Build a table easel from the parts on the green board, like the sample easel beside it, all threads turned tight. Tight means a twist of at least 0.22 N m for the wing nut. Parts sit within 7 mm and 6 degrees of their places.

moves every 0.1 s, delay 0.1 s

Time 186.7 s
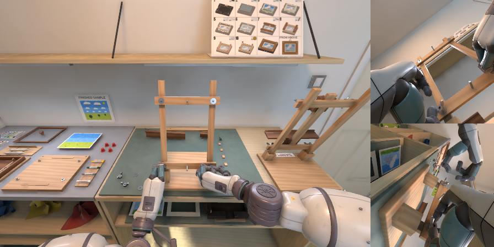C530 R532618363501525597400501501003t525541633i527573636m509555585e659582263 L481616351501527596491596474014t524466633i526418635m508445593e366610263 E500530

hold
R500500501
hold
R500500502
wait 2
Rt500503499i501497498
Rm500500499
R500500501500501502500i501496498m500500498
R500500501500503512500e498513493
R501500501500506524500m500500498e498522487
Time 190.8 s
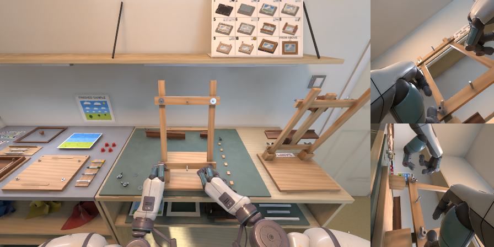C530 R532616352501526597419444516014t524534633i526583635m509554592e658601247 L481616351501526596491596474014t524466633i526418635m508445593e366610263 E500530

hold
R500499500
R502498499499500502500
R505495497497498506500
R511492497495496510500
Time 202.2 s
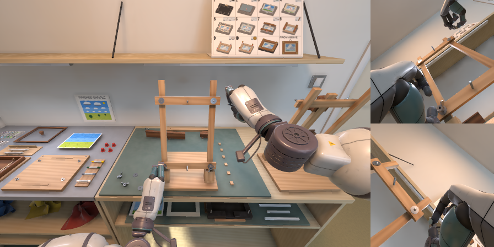C530 R545550374501537593461414535002t524541633i527572635m509555581e663553267 L481616350501527596491596474014t524466633i526418635m508445593e366610263 E500530

R465496501508497491500
R480501509505498494500
R492502510503499497500
Rt501503499m500501500
R500500500501499499500
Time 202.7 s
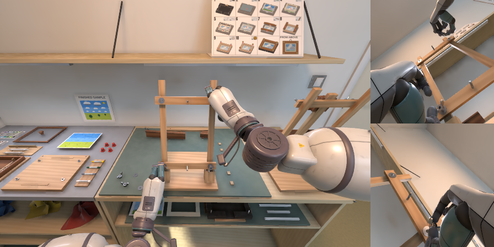C530 R532549376502527596450417524002t524541633i527572635m509555581e655555280 L481616350501527596491596474014t524466633i526418635m508445593e366610263 E500530

hold
hold
R501502508
R502504514
R502503511
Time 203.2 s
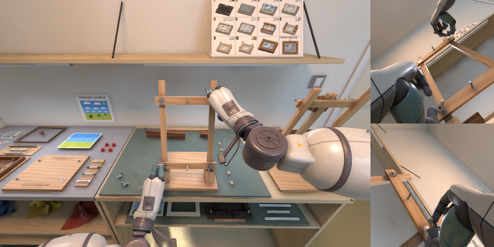C530 R532549378501526597450417523003t525541633i527572635m509556581e655555280 L481616351501527596491596474014t524466633i526418635m508445593e366610263 E500530

R501501504
hold
hold
hold
R500500501
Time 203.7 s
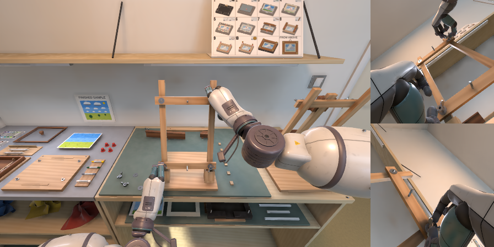C530 R533550380501526597450417523003t525541633i527572635m509556581e655556280 L481616351501527596491596474014t524466633i526418635m508445593e366610263 E500530

R500500502499500501500
R500500502
R500501501
hold
R499501500
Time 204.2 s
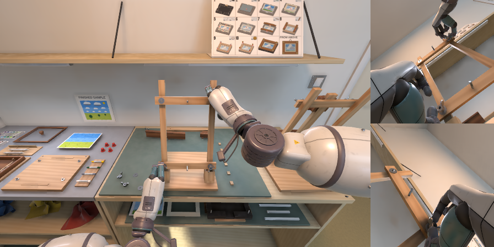C530 R533550381501527596450417524003t525541633i527572635m509556581e655556280 L481616350501527596491596474014t524466633i526418635m508445593e366610263 E500530

hold
R498500501
R499499501
R501499501
hold
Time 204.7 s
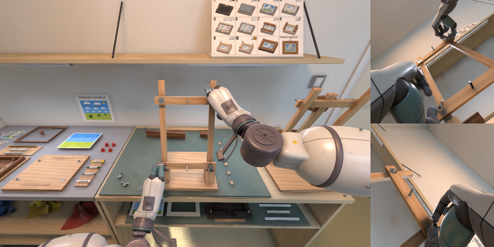C530 R532550381501527596450417524003t525541633i527572635m509556581e654556281 L481616350501527596491596474014t524466633i526418635m508445593e366610263 E500530

R501501500
Re499495501
hold
R500500501
hold
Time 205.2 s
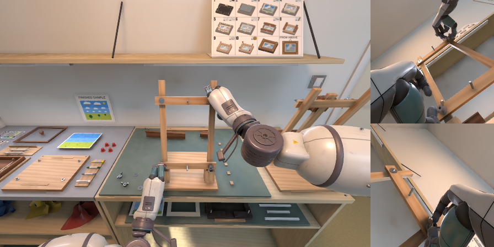C530 R533550381501527596450416524003t525541633i527572635m509556581e654555281 L481616351501527596491596474014t524466633i526418635m508445593e366610263 E500530

R500501501
hold
hold
R500501501500505516500
R500501501500510533500
R500502501501512541500e470543526
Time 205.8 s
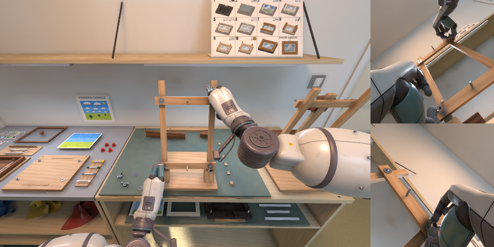C530 R533550382501528596465410526003t524541633i527572635m509556581e653557283 L481616351501527596491596474014t524466633i526418635m508445593e366610263 E500530

R500502500502511539500
R500502500502508525500
Re489509509
hold
hold
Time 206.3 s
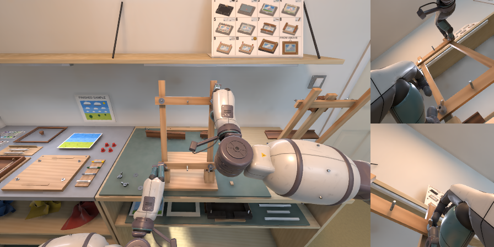C530 R533551382501527596510404526003t524541633i527572636m509556581e642573291 L481616351501527596491596474014t524466633i526418635m508445593e366610263 E500530

Rt501502500
Rt501501500i500497499m500499502
Ri500499499m500500501
R500500500t500501500i501500500m500500499
Rt500499500i500501500m500501499
Rm500500499
Rt500498500i499501500
Ri500502500
Rt500494500i499506500m500500501
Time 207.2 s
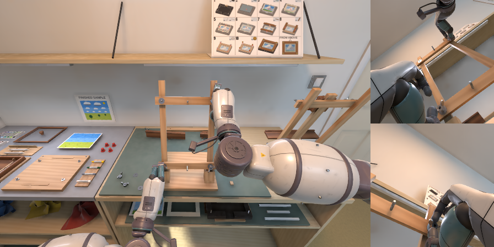C530 R533551381501527596510404526005t524539633i527574636m509555581e641573292 L481616351501527596491596474014t524466633i526418635m508445593e366610263 E500530

Rt500493500i499509499m500499506
Rt500495500m500500507
Rt500499500i499504500m500500507
Rm500500506
Rm500499505
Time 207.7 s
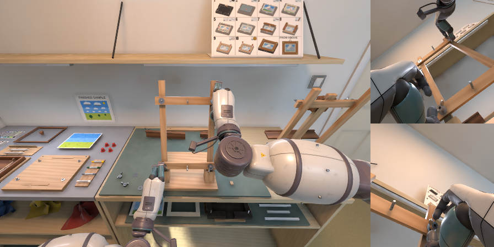C530 R533551382501526596510404526015t524533633i526583635m509555589e641573292 L481616351501527596491596474014t524466633i526418635m508445593e366610263 E500530

R500499494
R500495483
R500493474
R500492471e504497497
R500494478
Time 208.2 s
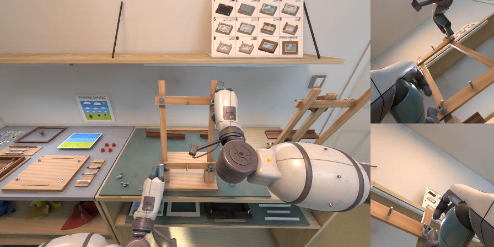C530 R533549374501527596510404526015t524534633i526583635m509554593e642573290 L481616351501527596491596474014t524466633i526418635m508445593e366610263 E500530

R500496490
hold
hold
hold
R512502503499500496500 L494498498496500501500
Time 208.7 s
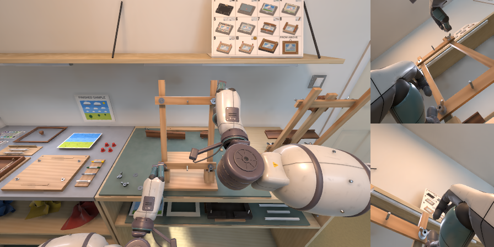C530 R533548369501526596510404526015t524534633i526583635m509554593e643572290 L481616350501527596491596474014t524466633i526418635m508445593e366610263 E500530

R526504507497500492500 L486497497491501503500
R540502509496499487500e539475460 L475497504487502504500
R548500509495499483500e543468451 L468498513485502504500
R549500510495498482500e539469448 L467498523484503504500
R544504510494498482500e531475452 L472499531483503504500
